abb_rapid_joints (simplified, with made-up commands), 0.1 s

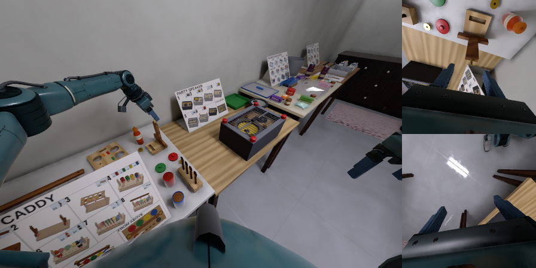R joints 23 107 -26 115 104 -82 16, 325 -462 283, 0 0 -100, 0 100 0, 110. L joints 94 33 -106 50 112 -64 -31, 664 268 220, 25 -23 -94, 70 72 1, 66. Torso joints 470. Base. Camera 113 3 604, 74 3 -67, 4 -100 0
T_ROB_R: MoveAbsJ [23.1,107.1,-25.8,114.6,103.6,-81.9,16.4], v10, fine, tool0;
T_ROB_R: g_MoveTo 110.0;
T_ROB_L: MoveAbsJ [93.8,32.7,-106.3,50.1,111.7,-63.6,-31.3], v10, fine, tool0;
T_ROB_L: g_MoveTo 66.0;
Set_torso [470.3];
Set_base [0.0,0.0,0.0];

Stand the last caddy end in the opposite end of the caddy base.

T_ROB_L: MoveAbsJ [93.7,32.5,-106.2,49.5,111.8,-63.7,-31.7], v30, fine, tool0;
Set_base [0.0,0.1,0.0];
